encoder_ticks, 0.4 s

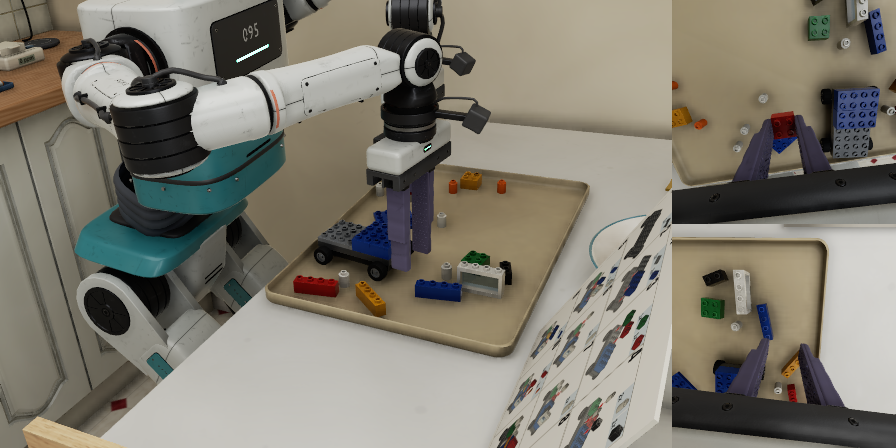R joints 95 41 -90 99 -85 93 70, 469 -187 838, -1 0 -100, -21 -98 0, 42. L joints 115 15 -110 100 112 -74 72, 407 21 848, 0 0 -100, -11 -99 0, 30. Torso joints 237. Base. Camera 744 -976 1310, -39 80 -45, 91 40 -7
3129,2516,1022,3175,1078,3103,2844,42,3352,2214,801,3190,3319,1204,2869,30,237,0,0,2048

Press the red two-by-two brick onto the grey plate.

3127,2519,1019,3165,1070,3101,2831,42,3336,2064,848,3164,3325,1216,2951,18,237,0,0,2048
